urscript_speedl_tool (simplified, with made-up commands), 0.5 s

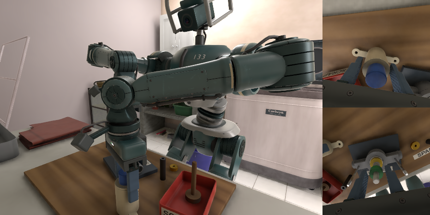R -105 196 507, 0 100 -1, -56 0 83, 37. L -77 257 338, 0 100 0, -54 0 84, 58. Base. Camera 1125, 0 23 97, 100 0 0

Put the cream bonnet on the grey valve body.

right: speedl(in_tool([0.000, 0.000, -0.010, 0.00, 0.00, 0.00]), a=5)
right: rq_move(169)
left: speedl(in_tool([0.000, 0.000, 0.001, 0.00, 0.00, 0.00]), a=5)
left: rq_move(163)
set_base([0.000, 0.000, 0.000])
